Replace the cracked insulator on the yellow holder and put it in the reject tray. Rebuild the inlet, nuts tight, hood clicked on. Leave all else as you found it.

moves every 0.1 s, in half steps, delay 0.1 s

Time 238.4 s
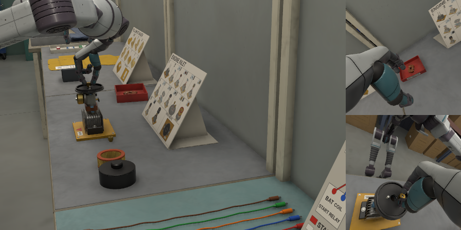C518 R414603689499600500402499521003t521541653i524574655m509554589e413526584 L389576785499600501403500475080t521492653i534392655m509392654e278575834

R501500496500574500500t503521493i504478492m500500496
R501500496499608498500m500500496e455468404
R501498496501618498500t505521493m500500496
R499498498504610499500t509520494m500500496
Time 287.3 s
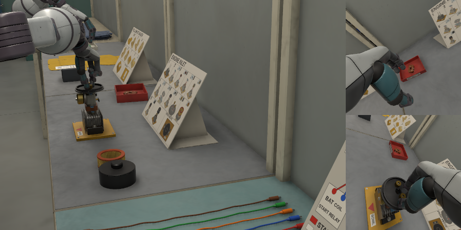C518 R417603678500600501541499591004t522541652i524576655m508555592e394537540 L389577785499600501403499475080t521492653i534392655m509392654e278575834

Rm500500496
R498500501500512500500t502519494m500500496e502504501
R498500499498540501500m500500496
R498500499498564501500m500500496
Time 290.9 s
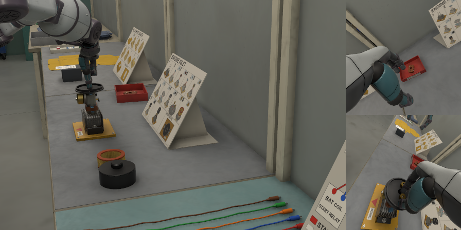C518 R417602678499600500497500600007t520539653i525577655m508556578e391513549 L389577785499600501403500475080t521492653i534392655m509392654e278575834

hold
hold
R500494500500468500500i500500499
R500488500500434500500
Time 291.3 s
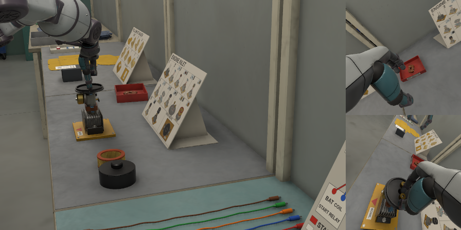C518 R417602678499600500495500600009t520538652i525577655m508556578e391512549 L389576785499600501403500475080t521492653i534392655m509392654e278575834

R504488499501418502500m500500501
R504492501501404502500t501499501i499502501m500499506e556546556
R501498504499390502500t502497502i498504501m500498514
R500508506499382502500t502501502i499500501
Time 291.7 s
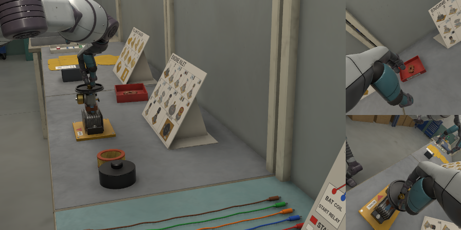C518 R417600678500600501437500577009t520537652i524578654m508555582e400525554 L389576784499600501403499475080t521492653i534392655m509392654e278575834

R500518506499384502500t501504501i500497501m500500508e560522611
R499516504499422502500t500506500i500496500e538508583
R501506502496466501500t500504499i500497499e516502539
Rt501510497i501491497m500500498
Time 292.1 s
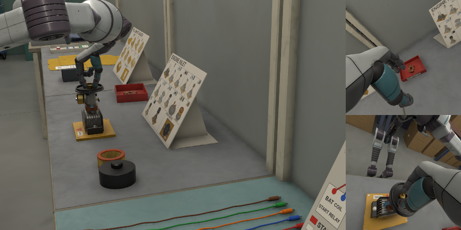C518 R417603679499600501403499522006t522540654i524577655m508555593e411530572 L389577785499600501403499475080t521492653i534392655m509392654e278575834

Rt501515495i502485495m500499496
Rt502522493i504478493
Rt503522493i504477492m500500496
R498498499500522500500m500500496
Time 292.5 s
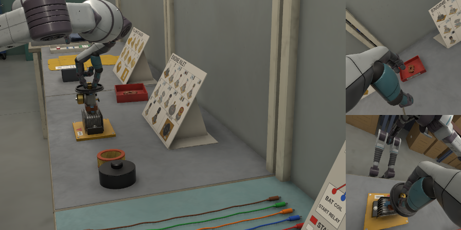C518 R417603679499600500402499521002t521542653i524575655m509554589e412530574 L389577785499600501403500475080t521492653i534392655m509392654e278575834

R499500498499568498500i503479492m500500496
R499500496499604498500t502519494i502482494m500500496e453486405
R499498496502618499500t504516495i502485495m500500496
R501498498504614499500t508513496i502488496m500500496e435466409
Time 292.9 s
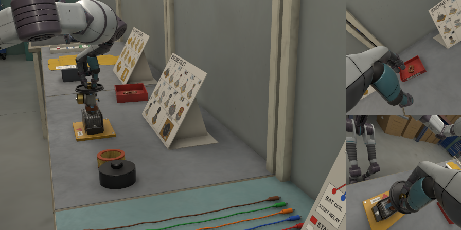C518 R417603678500600498426501567002t515543652i524575655m509554584e407528564 L389576785499600501403500475080t521492653i534392655m509392654e278575834

R499500498504600499500t510510498i501490497m500500496
R499498498504586499500t510509498i501491497m500501497e443440455
R497498497504570499500t511509498
R495498497503540497500m500501499
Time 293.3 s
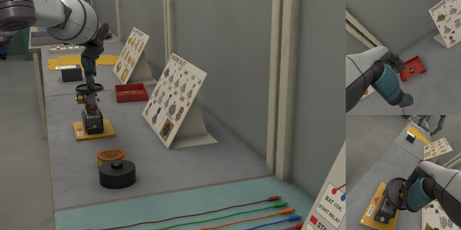C518 R417603678498600499486500599003t518542653i524575655m509555579e395519550 L389577785499600501403499475080t521492653i534392655m509392654e278575834

R496498499t508511497i501489497
Rt505515496i502486496
Rt504516495i502484495
R498498501500500500500t502510497i501491497
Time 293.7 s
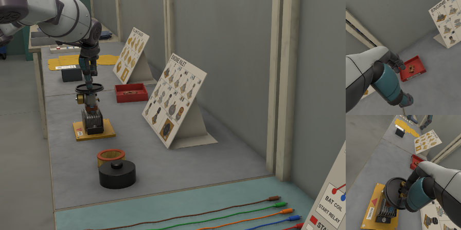C518 R417603678499600501497499600003t521542653i524575655m509556579e391513549 L389577785499600501403499475080t521492653i534392655m509392654e278575834

Rt500501500i500499500
Rt500499500i500501500
Ri500501500
Rt501499500i500501500
Ri500501500
Rt501497500i500503500
hold
Rt501497500i500501500
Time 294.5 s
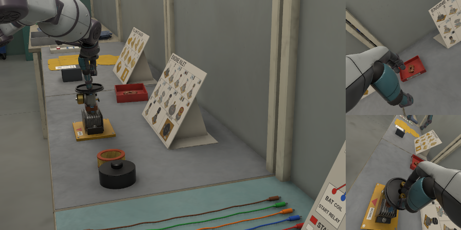C518 R417602678499600501497499600008t521539653i524578655m509556579e391513549 L389576785499600501403500475080t521492653i534392655m509392654e278575834

Rt500497500m500500502
R500498500500488500500t500497500
R500494500500458500500t500497500m500499503
R502490499500432500500
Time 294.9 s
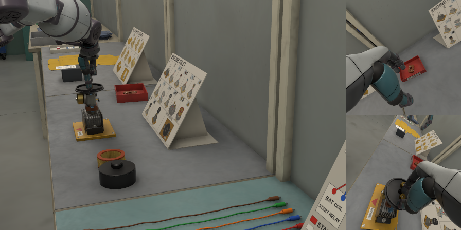C518 R417602678499600501494499600011t521537653i524580655m509555580e391514549 L389576785499600501403500475080t521492653i534392655m509392654e278575834

R504490499499416502500t500499500m500499502
R503494503499400502500t500501500m500500503e558540566
R502500506499388502500t500502500i500497500m500500511
R500510506499380502500t500505500i500495500
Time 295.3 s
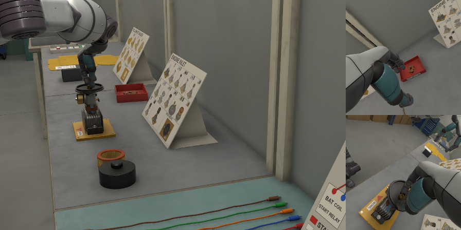C518 R417600678500600500440500580012t521535653i524580655m509554583e401525555 L389576784499600501403499475080t521492653i534392655m509392654e278575834

R499516504498392501500e555518608
R501514502498436501500t500504500
R500504500496478501500i501496499
Rt501510497i502487496m500500497
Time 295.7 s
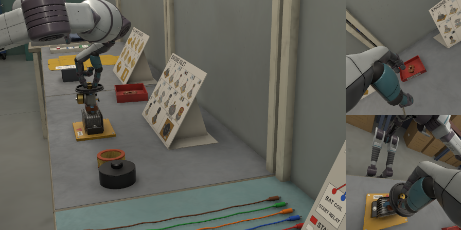C518 R417602679500600501403499523006t521539653i524576655m509554593e411530573 L389577785499600501403499475080t521492653i534392655m509392654e278575834

Rt502518494i504479492m500499496
R502502499500514500500t502519494
R501500498499558498500t503520493i504478492m500500496
R501500496499600498500t502521493i503477492m500500496e456488410
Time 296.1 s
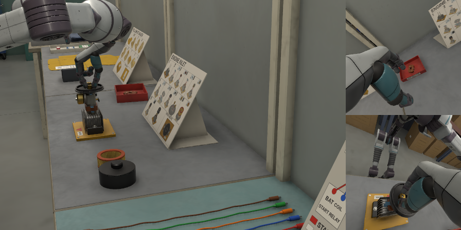C518 R417603679499600500403499525003t521541653i525574655m509554589e411530573 L389577785499600501403500475080t521492653i534392655m509392654e278575834

R501500496502616499500t504521493m500500496
R501500496504614499500t508520493m500500496e437470407
R501500498504602499500t511518495i503480493m500500496
R501498498504590499500t512514496i503484494m500500496
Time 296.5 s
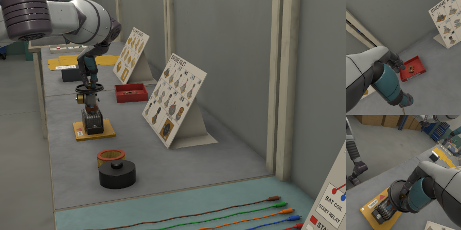C518 R417603678499600499446501584001t515542652i524574655m509554585e401525555 L389576785499600501403500475080t521492653i534392655m509392654e278575834

R499498496502576499500t512510498i502487496m500500496e447432470
R497498497503548497500t512508499i501490497m500501497
Rt510507498i501491497
Rt506507498i501491497m500502499
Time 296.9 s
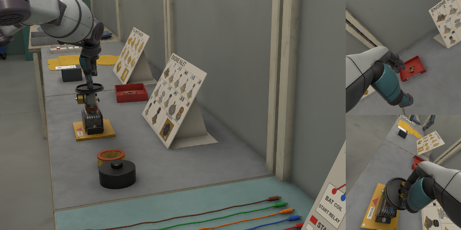C518 R417603678499600500495500600003t520541653i524575655m509554580e392514549 L389577785499600501403499475080t521492653i534392655m509392654e278575834

R501500498500500500500t502507498i501492498
Rt499508498i501489497
R502498499t500515496i503482494m500500501
Rt500512496i502486495
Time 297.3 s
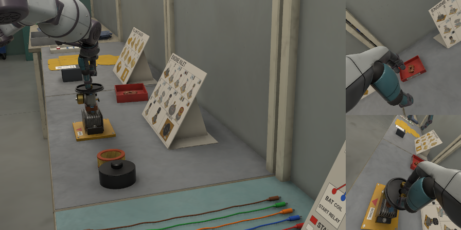C518 R416603678499600500496499600004t525541653i524575655m509556578e391513548 L389577785499600501403499475080t521492653i534392655m509392654e278575834

Rt500503499i500496499m500499500
Rt501499500i500501500m500500499
Ri500502500
Rt500499500
Rt500499500i500501500
Rt499497500i499503500
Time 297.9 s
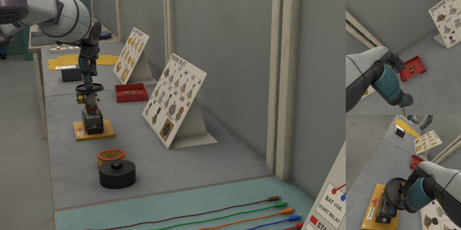C518 R417602678499600501497499600007t525540653i524577655m509556578e391513548 L389576785499600501403500475080t521492653i534392655m509392654e278575834

Rt499497500
Rm500500502
Rt499498500i500502500m500499504
R500500500500494500500i500501500m500499504
R500494500500464500500t499499500
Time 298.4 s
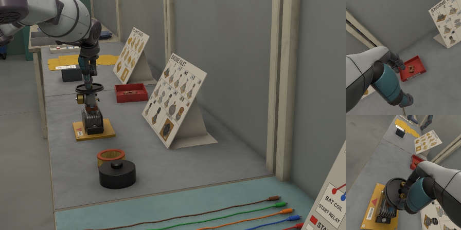C518 R417602678499600501497499600010t525538653i523580655m509556580e391513549 L389577785499600501403500475080t521492653i534392655m509392654e278575834

R502488499500436500500t499499500
R504488499501418502500m500500503
R502494501499402502500t498500501m500499506e560546563
R501500504498390501500t497499501i500497500m500500510
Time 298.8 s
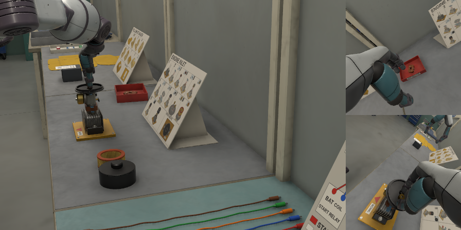C518 R417600678500600500459500591011t524537653i523581655m509555583e397523551 L389576785499600501403500475080t521492653i534392655m509392654e278575834

R500510506498382501500t498503501i501494500
R500518506499386502500t499505500e558518613
R501514504497426503500t500505499i500495499m500500501e535504580
Rt501511497i502489497m500500497e513498536
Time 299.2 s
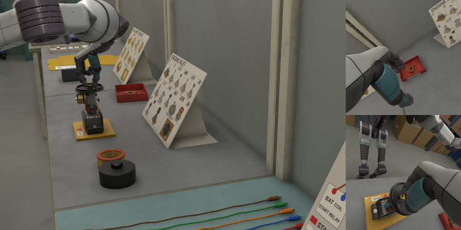C518 R417602679500600501406500533007t521538654i524577655m509555593e410530569 L389577785499600501403499475080t521492653i534392655m509392654e278575834

Rt500502500i500498500m499500500
R499500498t500504499i501494498
R500500500500506500500t501510497i502487496m500500498
R500502500500548500500t502512497m500500496
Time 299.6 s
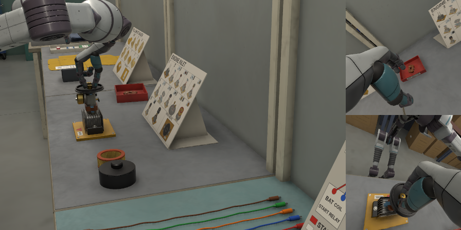C518 R417602679499600500402499522005t521540653i524576655m508555592e412530574 L389576785499600501403500475080t521492653i534392655m509392654e278575834

R501500498500592500500t502511497
R500500494500612500500t502512496i502488496m500500496e445480399
R498500494502614499500t504511497m500500496
R499498498503602497500t507510498i501489497m500500496
